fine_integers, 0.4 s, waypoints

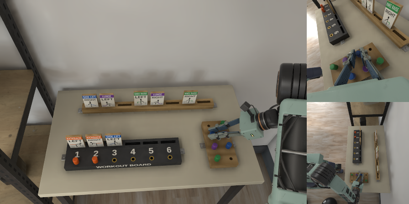R 498 -30 879, 20 71 -68, 96 -27 -1, 18. Base. Camera 8 281 1757, 60 -8 -80, -8 -100 3
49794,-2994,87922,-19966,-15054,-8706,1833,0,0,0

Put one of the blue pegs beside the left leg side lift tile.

49349,-707,93427,-19987,-15069,-8711,0,-3,24,1
